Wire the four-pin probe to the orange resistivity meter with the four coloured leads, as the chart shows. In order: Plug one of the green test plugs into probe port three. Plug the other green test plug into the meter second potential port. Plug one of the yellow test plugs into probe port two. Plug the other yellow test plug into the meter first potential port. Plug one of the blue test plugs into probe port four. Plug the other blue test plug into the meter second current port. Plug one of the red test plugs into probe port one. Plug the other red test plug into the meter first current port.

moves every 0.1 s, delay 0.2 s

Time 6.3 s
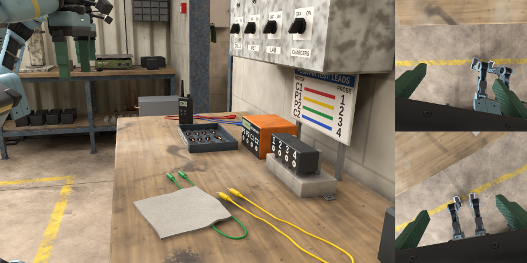C517 R436528437500600500496500400110e396510383 L405529551501600499497499400110e334499572

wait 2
R500501500
Re500498498 L500501500e500497501
Re500496497 Le499495502
Re501495496 Le499494503
Re501495496 Le499493503
Re501493495 Le499492504
Re501492495 Le499491504
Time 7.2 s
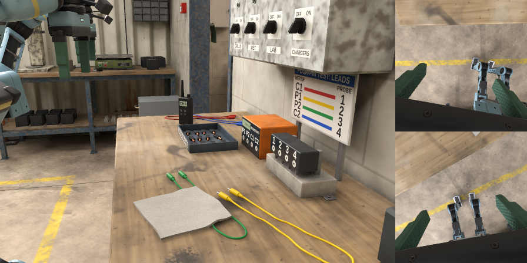C517 R436528437500600500496500400110e396508382 L405529551501600500497500400110e334497573

Re501492494 Le499490504
Re501491494 L500501500e499488504
Re501490494 Le499487505
R501501500e501489494 Le499487505
Re501489494 Le499487505
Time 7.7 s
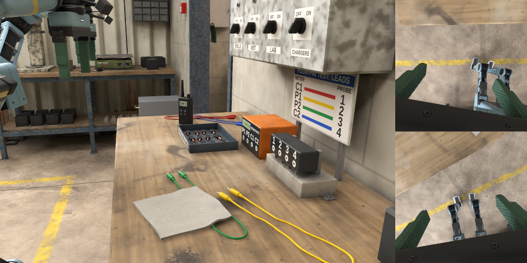C517 R436528437500600500496500400110e396504379 L405530551501600500497500400110e333492575

R500501500e501489494 Le500486505
Re501488494 Le500485505
Re501488494 L500501500e500485505
Re501488495 Le500485505
Re501488495 Le501484504
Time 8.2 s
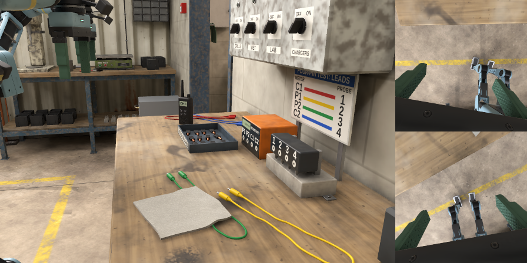C517 R436529437500600500496500400110e397498376 L405530551501600500497500400110e333485578

Re500487496 Le501483504
Re500487496 Le501483504
Re500487496 Le502483504
Re499486497 Le502483504
Re499486497 Le502482504
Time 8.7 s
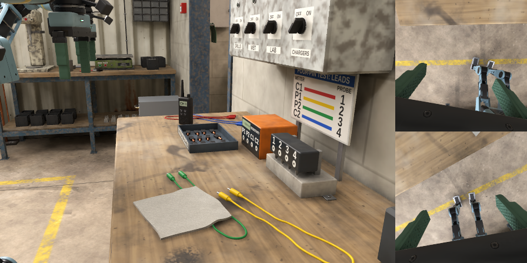C517 R436529437500600500496500400110e397491373 L405530551501600499497500400110e333476580

Re498486498 Le503481503
Re498485499 Le503480502
Re497485499 Le504480502
Re496485500 Le504479502
Re495484501 L499499500e504479501
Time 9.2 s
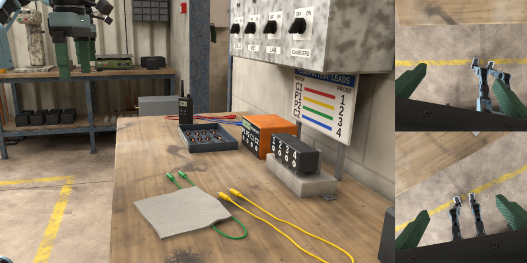C517 R436529437500600500496500400110e396483372 L405530551501600500497500400110e334466582

R500500500e495487502 Le504482500
Re496490502 Le503486500
Re496492502 Le503489499
R500498500e496492502 L500498500e502490499
Re496493502 L500498500e501492499
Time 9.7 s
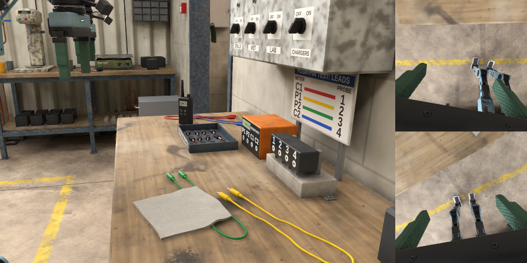C517 R436529437500600500496500400110e394476373 L405530551500600499497499400110e337456582

R500498500 L500498500e500494500
Le500496500
hold
hold
hold
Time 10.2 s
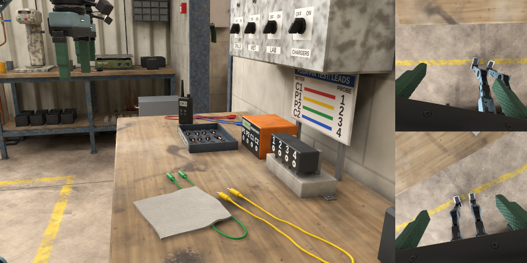C517 R436529437500600500496500400110e392473374 L405530551501600499497499400110e337452582

hold
hold
hold
hold
R499499502502501500500
R497500506504502501500
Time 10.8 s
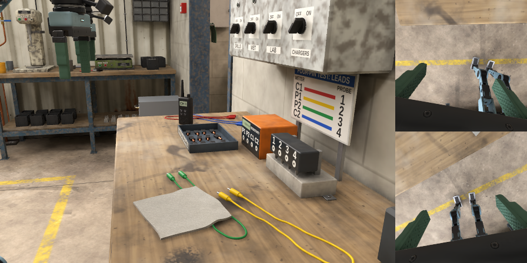C517 R436529437500600500496500400110e392473374 L405530551501600499497499400110e337452582

R495501510506504502500
R493500514509506503500
R491499518512507504500e499503493
R489499521514509506500e499502493
R487496525516511507500e500504493
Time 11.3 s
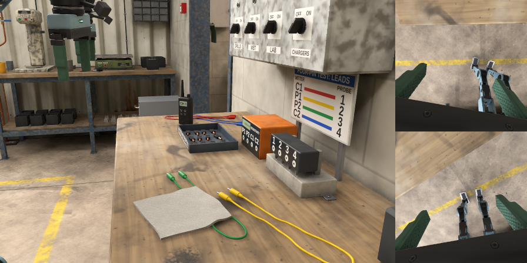C517 R434529441498600509490509401110e393475373 L405530551501600499497499400110e337452582

R486494528518513509500e500507491
R485488530520514511500e499507490
R484484531521516514500e499508489
R485480531522519517500e499510487
R487474531523521520500e499511486
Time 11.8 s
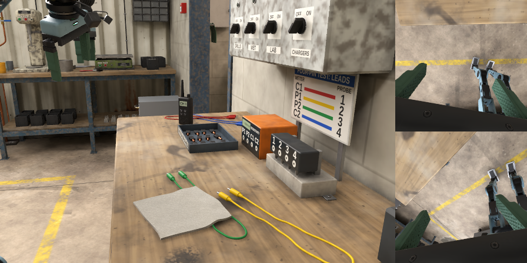C517 R427526455489591540467534412110e392477368 L405529551501600499497499400110e337452582

R488468529524522523500e498511485
R491463526525523527500e497512484
R495458521525523530500e496512484
R500455515525524533500e496514483
R506454509525524536500e495514483
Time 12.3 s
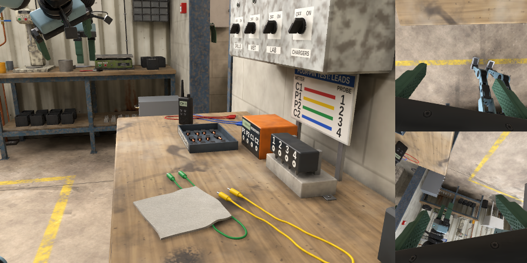C517 R420511471483559579423542452110e391482361 L405529551501600499497499400110e337452582

R512455502524524540500
R518456495524523542500
R523463488524522545500
R527469481524522546500
R530476475524521547500
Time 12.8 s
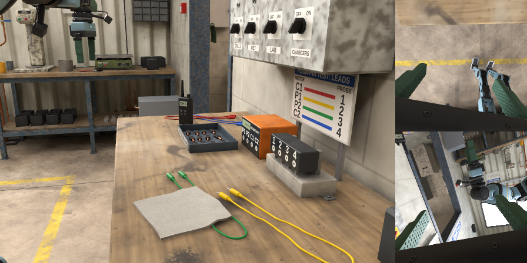C517 R424488474500511599401487501110e388489353 L405529551501600499497499400110e337452582

R531487471523520548500
R531497467523519549500
R529507464522519549500
R526517462521519548500
R521525461521519547500
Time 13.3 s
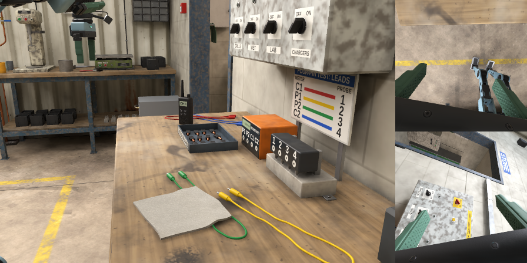C517 R440477461542487590453412509110e384496343 L405529551501600499497499400110e337452582

R514533461520519546500
R507539463517519544500
R500542464515519542500
R493545465514519540500e488510488
R486546466512519538500e488511488
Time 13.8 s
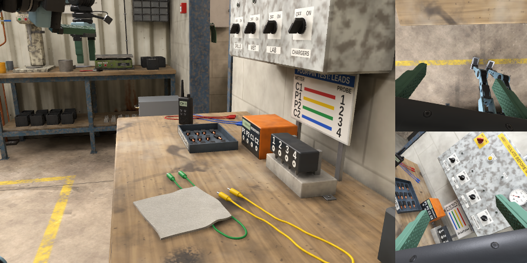C517 R449492440574509567535410475110e377501335 L405529551501600499497499400110e337452582

R480545469510519536500e489508490
R475542471507518534500e489505491
R471539472505518531500e489504491
R469537474504517529500e490504492
R469533476502516526500e491504493
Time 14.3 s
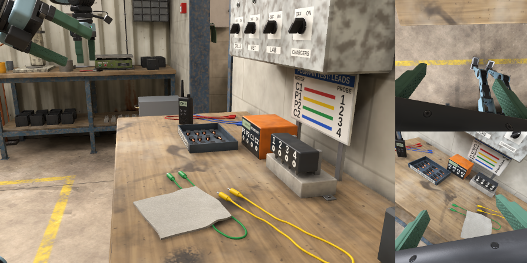C517 R441516422573550546567457440110e371506329 L405529551501600499497499400110e337452582

R469527477500514523500e491503493
R469523480499513520500e492502494
R471520481499512518500e493502495
R474516484498510515500e494501496
R478513486498508513500e496502497
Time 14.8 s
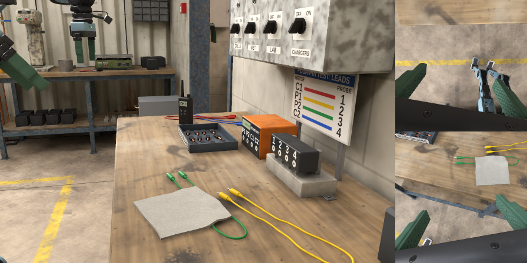C517 R424532410555578530559490420110e365508325 L405529551501600499497499400110e337452582

R482509489498507510500
R486508491498505508500
R490504494499503505500
R494502497499502503500
hold
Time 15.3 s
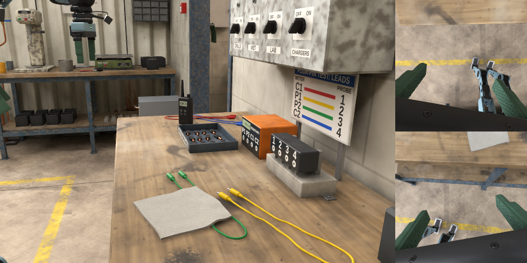C517 R412539402540589520547499412110e362509323 L405529551501600499497499400110e337452582

R500500500
hold
hold
B502500500
B509501500
B519503500
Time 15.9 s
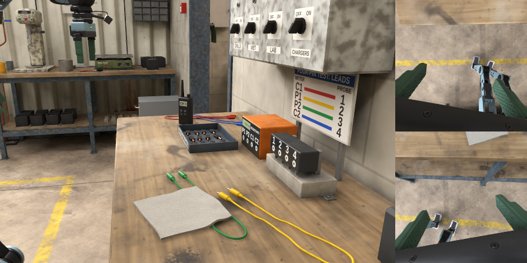C517 R411540402538591519546500411110e362509323 L405529551501600499497499400110e337452582

B530505501
B539506501
B547507501
B554508500
B560509501
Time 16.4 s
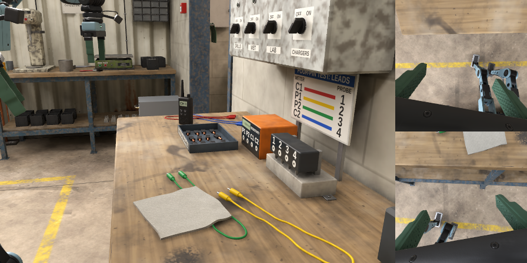C517 R422539403538591519546500411110e374509324 L416529552501600499497499400110e349452583

B564510501
B567511501
B568511501
B567510501
B566510501
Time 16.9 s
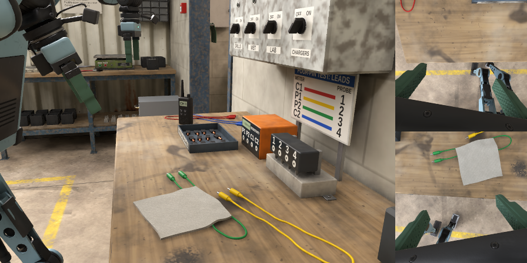C517 R455540408538591519546500411110e407509328 L449529557501600499498499400110e381452588

B562509501
B557509501
B551508501
B544507501
B535505500
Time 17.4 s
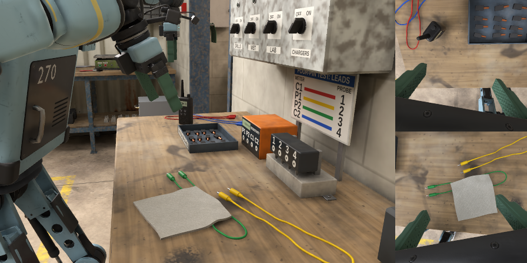C517 R491540412537591519546500411110e442509333 L483530562501600499498499400110e415452592

B525504500
B515502500
B506501500
hold
hold
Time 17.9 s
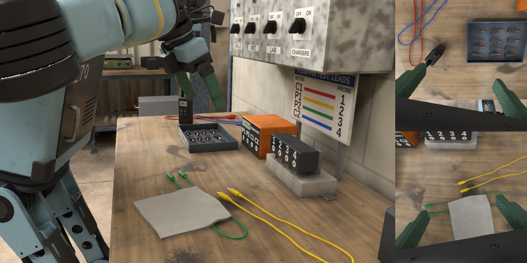C517 R508540415537591519547500411110e459509335 L501530564501600499498499400110e432452594

hold
hold
hold
hold
hold
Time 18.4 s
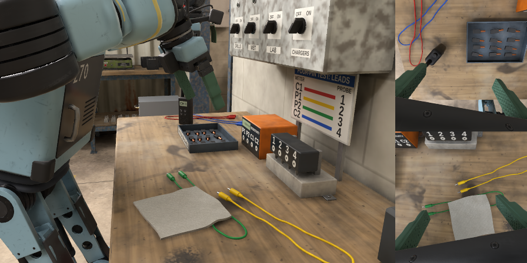C517 R507540415538591519546500411110e459509335 L500529564501600499498499400110e432452594

R502503508500501500460
R505508518500502500460
R509515534500503500460
R513519547500504500460
R515522555500504500460
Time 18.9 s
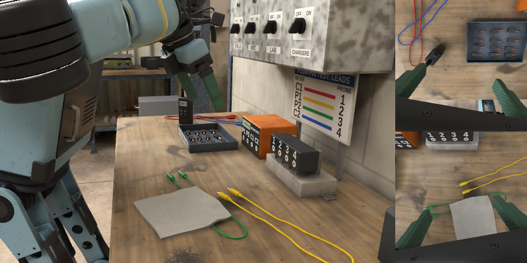C517 R508541418538591519545500411094e463510338 L500529564501600499498499400110e432452594

R515523557500505500460
R515524557500505500500e536512555
R515524557500505499500e530511556
R516523557500505499500e524512557
R515523557500505500500e519512558
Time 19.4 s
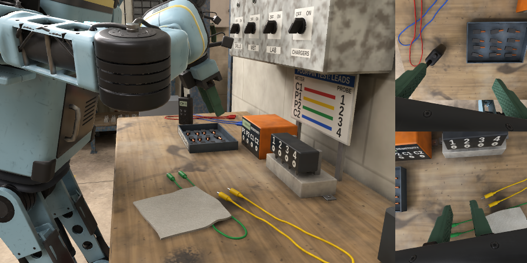C517 R516553446539591516538500407025e485517363 L500529564501600500498500400110e432452594

R515524557500505500500e514512558
R516524557501505499500e509511558
R516523557501505499500
R515524556500505499500
R514526553501505500500
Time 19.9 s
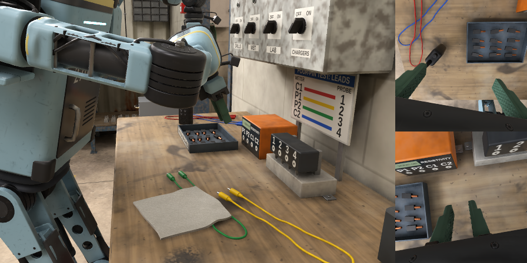C517 R525566477540591512529500404025e494523395 L500529564501600500498500400110e432452594

R513528547501504500500
R509526530
R505521513501501499500e495506515
R503512502
hold
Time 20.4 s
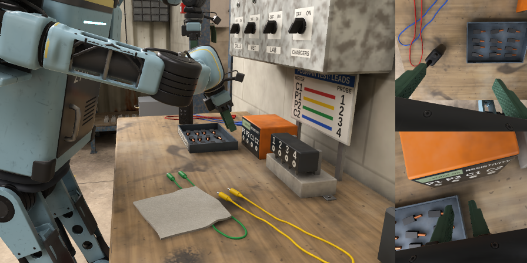C517 R531580502541591509521500402025e491529423 L500529564501600499498499400110e432452594

R500500500500500500500
R500500500
R500501500
R498505500
R496510501
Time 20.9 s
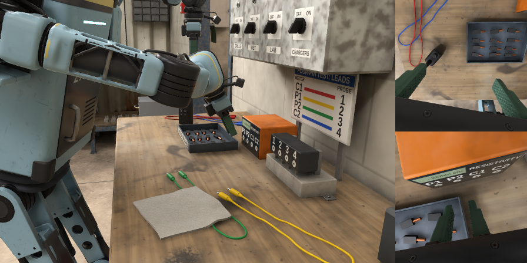C517 R532583503541591509521500402025e491529424 L500529564501600499498499400110e432452594

R496515502
R497517501
R498515500
R500512500
R500507500
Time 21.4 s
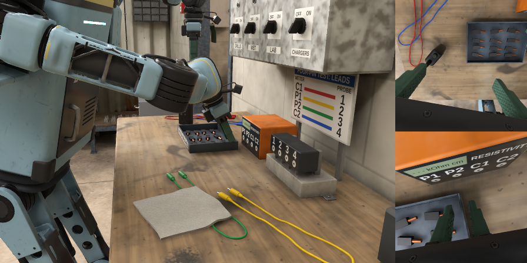C517 R530588503541591509521500402025e489533425 L500529564501600499498499400110e432452594

hold
R500500500
R500500500500500500474
hold
R500500500
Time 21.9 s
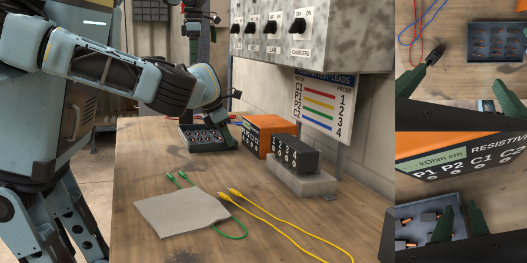C517 R530592503541591509521500402025e489534425 L500529564501600499498499400110e432452594

hold
R499500500
R495500502
R491500505
R487500507
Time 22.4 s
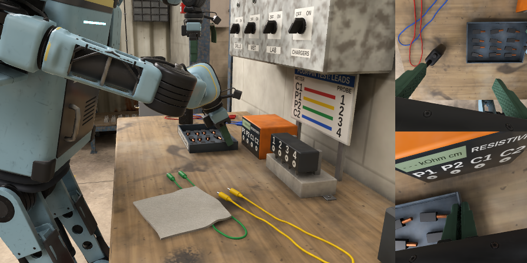C517 R530592503541591509520500402003e489534425 L500529564501600499498499400110e432452594

R486500508
R486500508
R488500506
R493500503
R498500501500499500522
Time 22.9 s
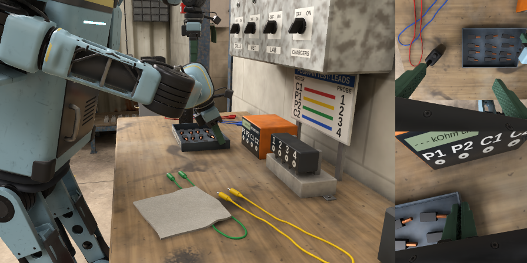C517 R523592507541591509520500402003e488535427 L500529564501600499498499400110e432452594

hold
R500500500
hold
hold
hold
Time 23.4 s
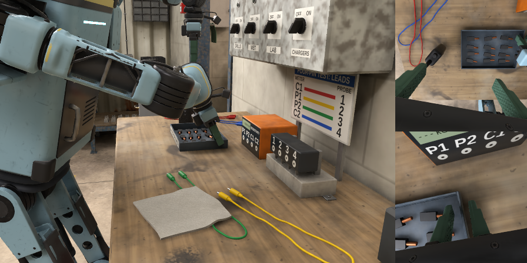C517 R522592508541591509521500402025e487536427 L500529564501600499498499400110e432452594

R500491500e504493500
R499480498500499500500e507488496
R498469487500493500500e511485480
R496465473500485500500e514484460
R494478456500475500500e512489438
R491496445500467501500e505495423
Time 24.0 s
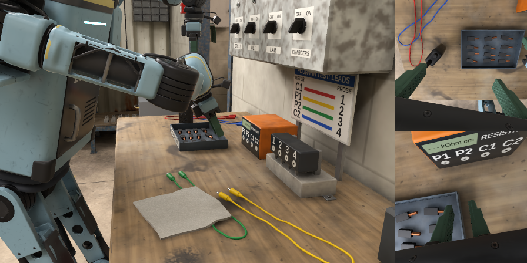C517 R521582504541590512528500404025e490532424 L500529564501600499498499400110e432452594

R487504445499463501500e497496422
R483505451500462500500e492494430
R480504458500461500500
R479503462500460501500
R478500466500460501500
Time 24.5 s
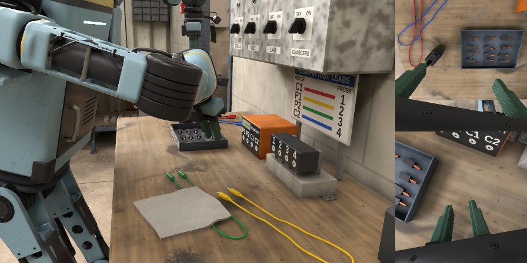C517 R515579478527590533579499438025e492527387 L500529564501600499498499400110e432452594

R477501468500461501500
R476500469500461500500
R476501470500462500500
R477506471500463501500
R478513474500465501500
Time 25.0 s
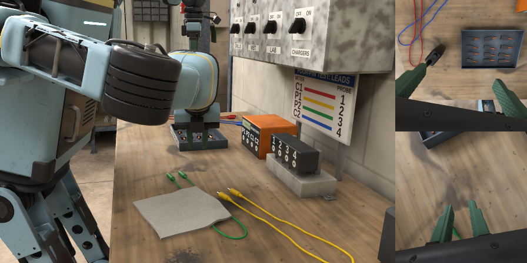C517 R502579460498591542600499506025e485523365 L500529564501600499498499400110e432452594

R486518482500476500500e495503494
R494519491500489500500
R498512498
R499505500
hold
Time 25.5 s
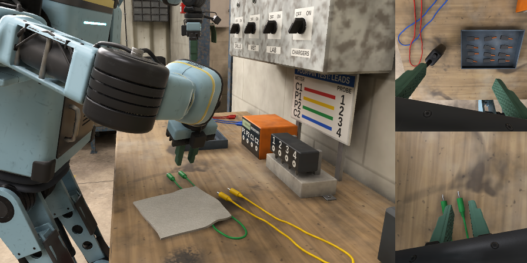C517 R495587451480591538588500547025e480524359 L500529564501600499498499400110e432452594

hold
R499505501
R498511503
R498516503499501500500
R499516502
R499514501
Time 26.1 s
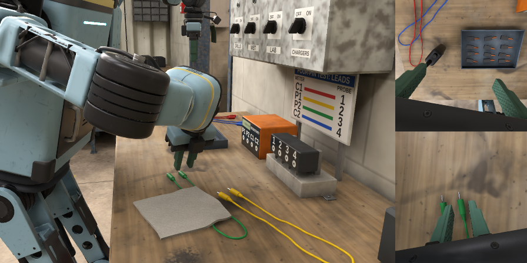C517 R494590451480591537588500547025e480526360 L500529564501600499498499400110e432452594

R500511500
R500506500
hold
R500501500500500500475
hold
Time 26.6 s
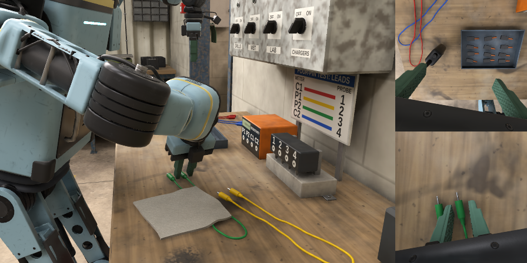C517 R494596452481591537589500546025e480529361 L500529564501600499498499400110e432452594

hold
hold
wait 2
R500493500
R502483500500503501500
R512471498500513500500
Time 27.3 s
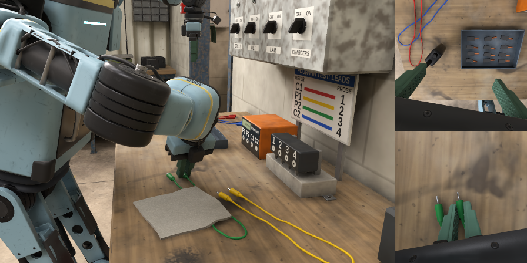C517 R494596452481591537589500546011e480529361 L500529564501600499498499400110e432452594

R523466494500524500500
R531472492500531500500e496483488
R535482492500535500500e496487491
R536488491500537500500e497492493
R536488490500537500500
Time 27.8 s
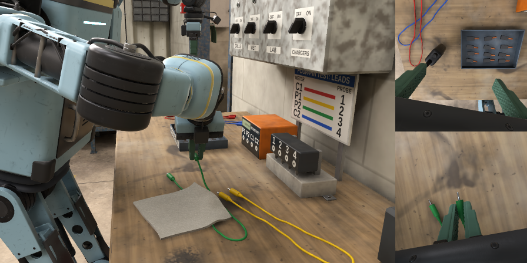C517 R504582449495591541599500510011e479523357 L500529564501600499498499400110e432452594

R536489490500537500500
R536488490500538500500
R535490489500538500500
R536489489500537500500
R535490489500537500500e510495513
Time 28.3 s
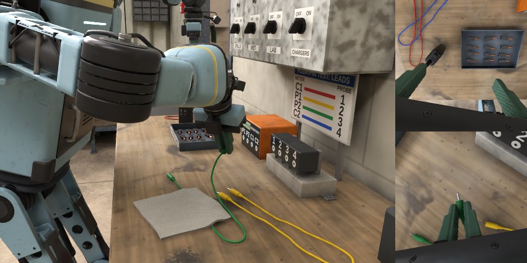C517 R523576444523591535583501444011e479520355 L500529564501600499498499400110e432452594

R535493489499537500500e512495516
R537502490499535499500e513501521
R536513493500530499500e512508523
R526519497500518500500
R514519500500507500500
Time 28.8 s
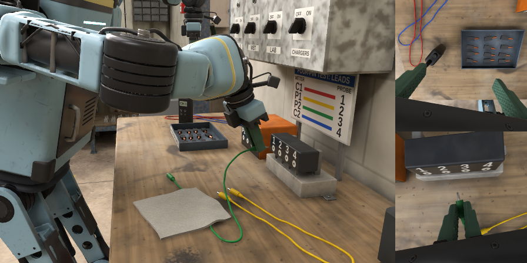C517 R543574438540591513531500405011e484519363 L500529564501600499498499400110e432452594

R505511500
hold
hold
hold
R504501502
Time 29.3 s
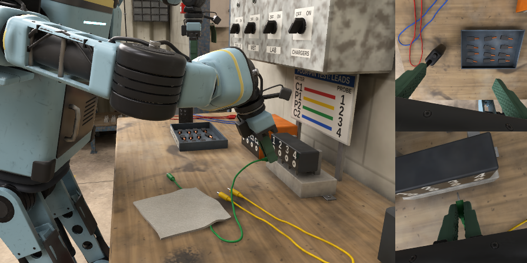C517 R549579438541591509521500402011e486522368 L500529564501600499498499400110e432452594

R508501502
R509500502
R508500502
R508500502500500499500
R508500502
